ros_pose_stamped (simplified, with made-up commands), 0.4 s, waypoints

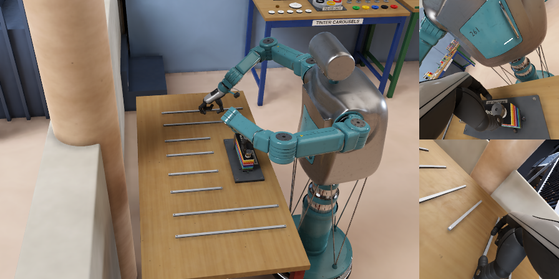R 509 -321 85, 0 0 -100, 100 0 0, 32, tips 15 14 109, 16 79 110, 6 43 74. L 398 16 131, 0 1 -100, 82 57 0, 24, tips 16 -19 124, 15 -73 126, 6 -43 74. Base. Camera 819 1476 1333, -13 -78 -61, -99 15 2
right_pose: {position: {x: 0.5091, y: -0.3213, z: 0.0854}, orientation: {x: -0.709, y: -0.706, z: -0.001, w: 0.001}}
right_gripper: {position: 0.0322}
right_thumb: {thumb_x: 0.0151, thumb_y: 0.0141, thumb_z: 0.1088}
right_index: {index_x: 0.0157, index_y: 0.0794, index_z: 0.1097}
right_middle: {middle_x: 0.0064, middle_y: 0.0433, middle_z: 0.0743}
left_pose: {position: {x: 0.3984, y: 0.0160, z: 0.1314}, orientation: {x: -0.461, y: -0.887, z: -0.003, w: 0.001}}
left_gripper: {position: 0.0241}
left_thumb: {thumb_x: 0.0155, thumb_y: -0.0192, thumb_z: 0.1244}
left_index: {index_x: 0.0153, index_y: -0.0733, index_z: 0.1255}
left_middle: {middle_x: 0.0063, middle_y: -0.0434, middle_z: 0.0741}
base: {forward: 0.0000, left: 0.0000, turn_left: 0.000}

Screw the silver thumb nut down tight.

right_pose: {position: {x: 0.5089, y: -0.3215, z: 0.0854}, orientation: {x: -0.709, y: -0.705, z: -0.001, w: 0.001}}
right_gripper: {position: 0.0324}
right_thumb: {thumb_x: 0.0150, thumb_y: 0.0141, thumb_z: 0.1088}
right_index: {index_x: 0.0154, index_y: 0.0800, index_z: 0.1101}
left_pose: {position: {x: 0.3979, y: 0.0162, z: 0.1275}, orientation: {x: -0.331, y: -0.940, z: 0.026, w: -0.080}}
left_gripper: {position: 0.0228}
left_thumb: {thumb_x: 0.0155, thumb_y: -0.0202, thumb_z: 0.1244}
left_index: {index_x: 0.0154, index_y: -0.0731, index_z: 0.1252}
left_middle: {middle_x: 0.0063, middle_y: -0.0435, middle_z: 0.0740}
base: {forward: 0.0000, left: 0.0001, turn_left: 0.000}
